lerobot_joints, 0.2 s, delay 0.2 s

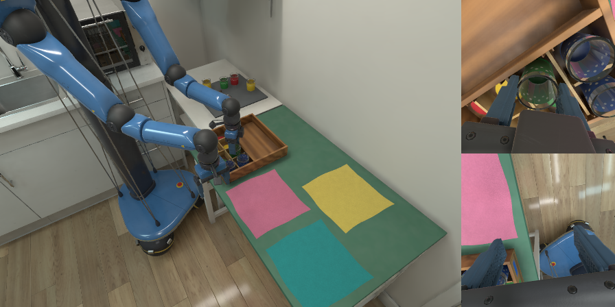R joints -7 35 60 0 -95 -143, 636 -151 162, 0 0 -100, -50 -87 0, 94. L joints -10 22 67 0 -89 24, 559 133 78, 0 0 -100, 24 -97 0, 54. Torso joints 774. Base. Camera 1019 -601 920, -39 58 -71, 87 49 -7
{"right_j1.pos": -6.7, "right_j2.pos": 35.4, "right_j3.pos": 59.8, "right_j4.pos": -0.1, "right_j5.pos": -95.2, "right_j6.pos": -143.4, "right_grip.pos": 100, "left_j1.pos": -10.0, "left_j2.pos": 21.6, "left_j3.pos": 67.3, "left_j4.pos": -0.2, "left_j5.pos": -88.7, "left_j6.pos": 23.9, "left_grip.pos": 57, "t1.pos": 774.1, "forward.pos": 0.0, "left.pos": 0.0, "turn_left.pos": 0.0}

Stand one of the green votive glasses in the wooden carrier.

{"right_j1.pos": -6.7, "right_j2.pos": 35.4, "right_j3.pos": 59.8, "right_j4.pos": -0.1, "right_j5.pos": -95.2, "right_j6.pos": -143.4, "right_grip.pos": 100, "left_j1.pos": -10.0, "left_j2.pos": 21.6, "left_j3.pos": 66.6, "left_j4.pos": -0.2, "left_j5.pos": -88.0, "left_j6.pos": 23.9, "left_grip.pos": 52, "t1.pos": 774.1, "forward.pos": 0.0, "left.pos": 0.1, "turn_left.pos": 0.0}
